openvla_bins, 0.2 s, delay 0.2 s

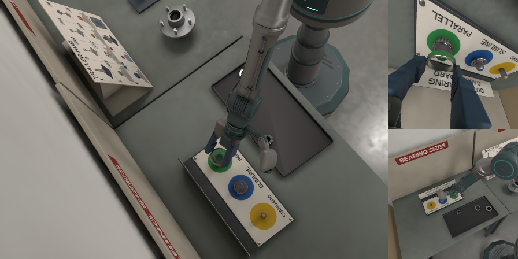R 96 104 1188, -17 72 67, 71 56 -42, 56. Camera 1254, -14 -30 -94

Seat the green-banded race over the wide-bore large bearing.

128 128 128 128 128 128 120
